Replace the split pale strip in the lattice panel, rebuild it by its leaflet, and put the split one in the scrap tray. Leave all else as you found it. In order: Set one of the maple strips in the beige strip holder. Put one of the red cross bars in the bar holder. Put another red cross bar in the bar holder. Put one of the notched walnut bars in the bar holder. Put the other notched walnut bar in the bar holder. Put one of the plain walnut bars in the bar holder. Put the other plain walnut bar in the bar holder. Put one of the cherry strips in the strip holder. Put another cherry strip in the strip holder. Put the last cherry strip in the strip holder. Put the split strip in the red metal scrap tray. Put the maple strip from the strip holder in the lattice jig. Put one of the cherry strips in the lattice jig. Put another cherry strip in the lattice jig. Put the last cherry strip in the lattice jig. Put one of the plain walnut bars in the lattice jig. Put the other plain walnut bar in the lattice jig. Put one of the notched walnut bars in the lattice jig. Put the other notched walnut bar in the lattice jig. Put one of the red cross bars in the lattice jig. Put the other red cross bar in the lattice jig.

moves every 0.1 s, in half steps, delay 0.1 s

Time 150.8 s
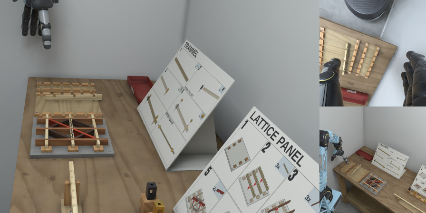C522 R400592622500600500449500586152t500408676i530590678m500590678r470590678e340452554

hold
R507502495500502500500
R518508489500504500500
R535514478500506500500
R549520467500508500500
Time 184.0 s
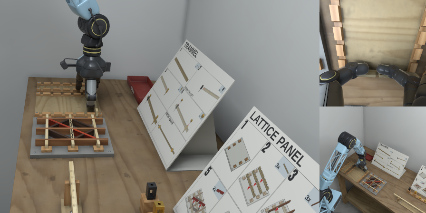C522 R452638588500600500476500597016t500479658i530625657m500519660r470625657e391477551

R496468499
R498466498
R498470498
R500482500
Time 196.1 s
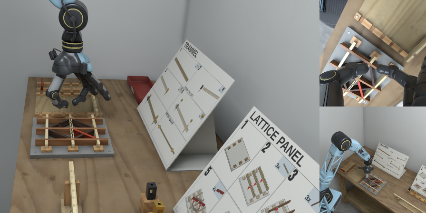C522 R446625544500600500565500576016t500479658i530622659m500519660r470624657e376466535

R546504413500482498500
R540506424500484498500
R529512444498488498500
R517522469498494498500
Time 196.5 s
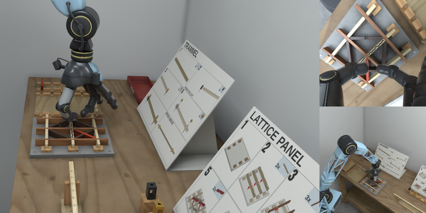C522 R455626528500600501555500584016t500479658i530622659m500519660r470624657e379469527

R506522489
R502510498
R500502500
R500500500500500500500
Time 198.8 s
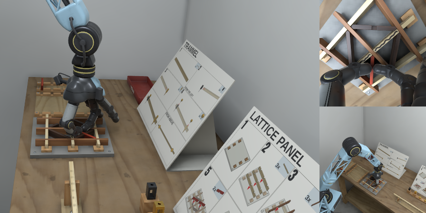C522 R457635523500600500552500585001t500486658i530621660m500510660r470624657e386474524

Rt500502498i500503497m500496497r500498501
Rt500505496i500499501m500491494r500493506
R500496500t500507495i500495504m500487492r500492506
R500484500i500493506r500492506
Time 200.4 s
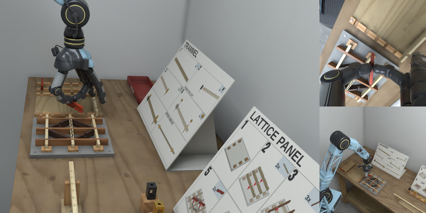C522 R443623556501600500571500571001t500486658i530603674m500510660r470596676e373464541

R457500601502520502500
R455500601502520502500
R456500599500520500500
R457500601500522500500
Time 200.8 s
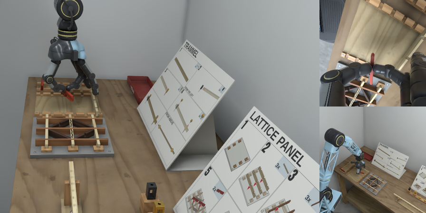C522 R433623577500600500581500558001t500486658i530603674m500510660r470595676e368462553

R457500601502522500500
R457500601502520500500
R455500601502520502500
R455500601500520502500
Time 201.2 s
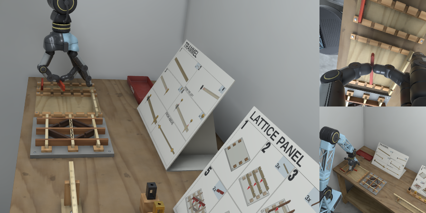C522 R423623602500600500590500543001t500486658i530603674m500510660r470595676e363462567

R457500601500520500500
R457500601502520500500
R461510590502518500500
R470530570502516500500
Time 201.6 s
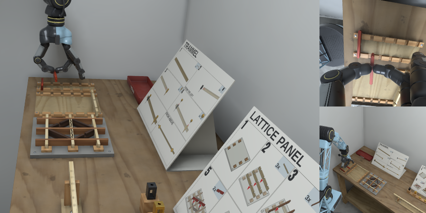C522 R415623621500600500595500530001t500486658i530603674m500510660r470595676e359463575

R480542546500510500500
R492540524
R497528507
R500512500502500500500
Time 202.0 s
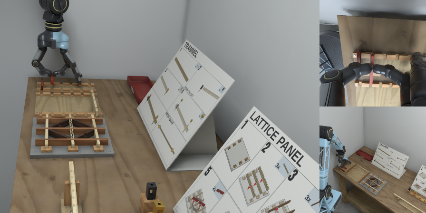C522 R411631629500600499597500524001t500486658i530603674m500510660r470595676e361467585

hold
hold
hold
R498510500500500502500
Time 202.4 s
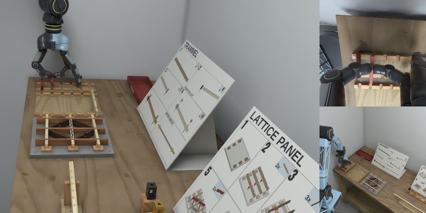C522 R411632629500600500597500524001t500486658i530603674m500510660r470595676e362468586

R498518498501500504500
R500520500
R500514500e514508502
Re510504498
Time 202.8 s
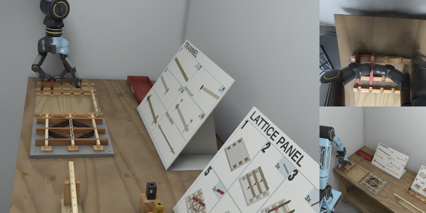C522 R410636630499600500597501524001t500486658i530603674m500510660r470595676e365470587

hold
R500500500
hold
Rt500506496i500504497m500490495
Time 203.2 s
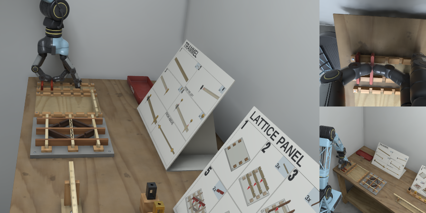C522 R411636629499600500597501524001t500486658i530603674m500510660r470595676e366470586

Rt500502499i500502499m500496499
Rt500499500i500501500m500501500
hold
Rt500498500m500502500
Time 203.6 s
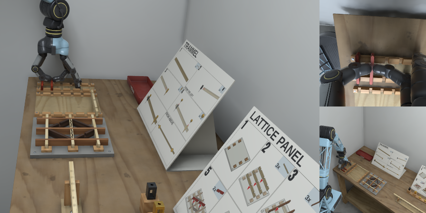C522 R411636629499600500597501524001t500485658i530602674m500510660r470595676e366470586

Rt500497500i500507496m500504500r500509496
Rt500494500i500513491m500507500r500517491
Rm500507500r500517490
Ri500510492r500516489
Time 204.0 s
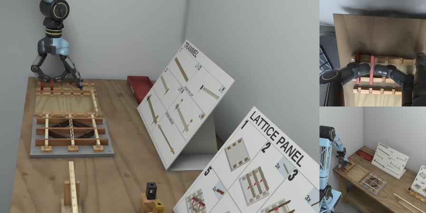C522 R411636629499600500597501524010t500482658i530611668m500515660r470606671e366470586

Ri500511491r500514489
Rr500511492
Ri500507494r500507495
Rr500503497
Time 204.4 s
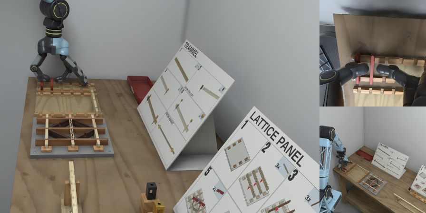C522 R411636629499600500597501524016t500479658i530622659m500518660r470623658e366470586

hold
R500498500r500501499
R500486500r500503497
R501472496r500503497
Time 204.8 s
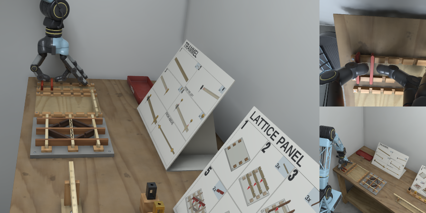C522 R411636629498600500597501524016t500479658i530625657m500518660r470621660e366470586

R506456479500506500500r500504496
R512450455498512500500r500503497
R522462427500518500500r500503497
R530480405500522500500
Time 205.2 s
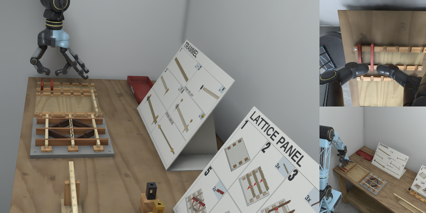C522 R413626621499600500599501517016t500479658i530625657m500518660r470620661e360464578

R535492396500524500500r500503497
R533498397500526500500r500503497
R532500395498526500500r500503497
R532500395498526500500r500503497
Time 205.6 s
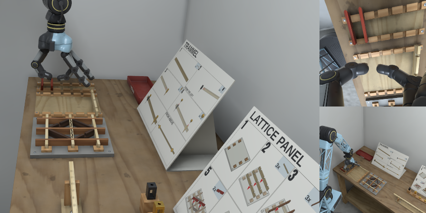C522 R420625601499600501600501500016t500479658i530625657m500518660r470618663e361462570

R532500395498524500500
R533500397500524498500
R533500397500526498500
R532500395498526500500
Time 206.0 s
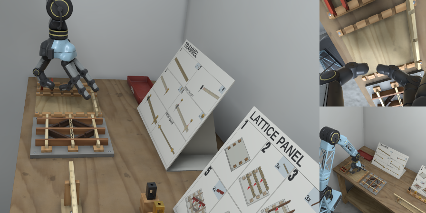C522 R428625576500600501598501479016t500479658i530625657m500518660r470616665e364461560

R532500395498526500500
R535500396498524498500r500506495
R533500397498524498500
R531500399498524498500
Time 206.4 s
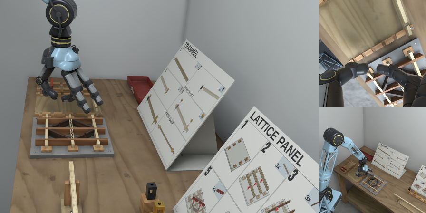C522 R434625556500600501593500463016t500479658i530625657m500518660r470617664e367461555

R529504408498524500500r500505496
R525508423500520500500r500505496
R516518451500512498500r500505496
R508524474498506498500r500504496
